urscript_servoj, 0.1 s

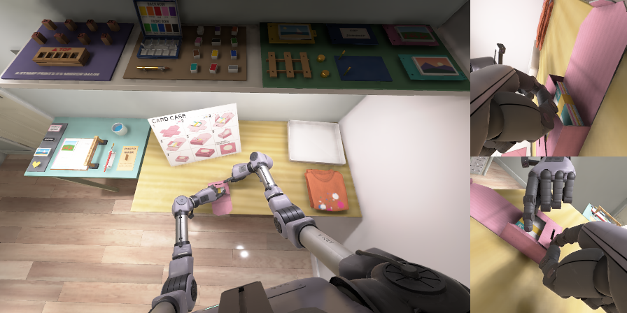R joints 16 -4 59 49 -77 -99, 431 -70 16, 1 25 -97, 4 97 25, 0, tips 33 78 94, 27 117 119, 5 40 64, -11 38 58, -27 36 55. L joints -4 -3 79 65 -65 -138, 395 62 22, 57 -35 -75, 23 94 -26, 0, tips 33 -78 94, 26 -102 124, 5 -40 64, -11 -38 58, -27 -36 55. Torso joints 679. Base. Camera 215 -13 927, 36 -9 -93, -24 -97 0
servoj([0.2735, -0.0769, 1.0230, 0.8508, -1.3369, -1.7353]) # right
rq_move(255) # right
set_thumb([0.033, 0.078, 0.094]) # right
set_index([0.027, 0.117, 0.119]) # right
set_middle([0.005, 0.040, 0.064]) # right
set_ring([-0.011, 0.038, 0.058]) # right
set_little([-0.027, 0.036, 0.055]) # right
servoj([-0.0717, -0.0479, 1.3752, 1.1324, -1.1317, -2.4166]) # left
rq_move(255) # left
set_thumb([0.033, -0.078, 0.094]) # left
set_index([0.026, -0.102, 0.124]) # left
set_middle([0.005, -0.040, 0.064]) # left
set_ring([-0.011, -0.038, 0.058]) # left
set_little([-0.027, -0.036, 0.055]) # left
set_torso([0.679])
set_base([0.000, 0.000, 0.0000])

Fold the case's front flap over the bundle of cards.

servoj([0.2718, -0.0777, 1.0231, 0.8416, -1.3349, -1.7356]) # right
set_index([0.026, 0.110, 0.121]) # right
set_little([-0.026, 0.036, 0.055]) # right
servoj([-0.1052, -0.0658, 1.4708, 1.0418, -1.1373, -2.2704]) # left
set_index([0.025, -0.101, 0.124]) # left
set_base([0.000, 0.000, -0.0002])
